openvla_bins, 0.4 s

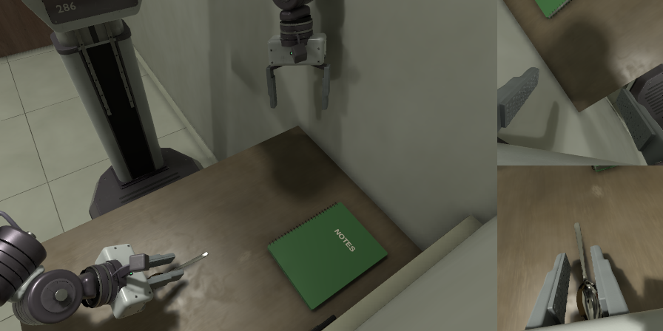R -140 197 627, 63 5 78, 55 68 -48, 27. L 111 -141 711, 11 83 55, -94 -9 33, 104. Camera 647, 5 -61 -79

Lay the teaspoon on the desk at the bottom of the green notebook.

131 132 136 128 128 128 48 128 128 128 128 128 128 255
